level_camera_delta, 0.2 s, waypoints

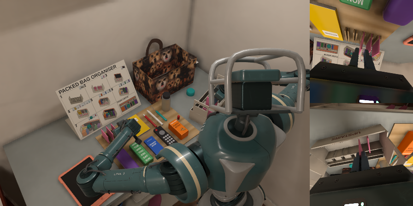R 340 975 962, -25 95 19, -60 0 -80, 3. L -181 1002 777, -41 77 49, -77 0 -64, 16. Base. Camera 1102, 0 72 70, 100 -1 0

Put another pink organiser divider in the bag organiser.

R498509500500500500497 L497507505500500500501 B500500500
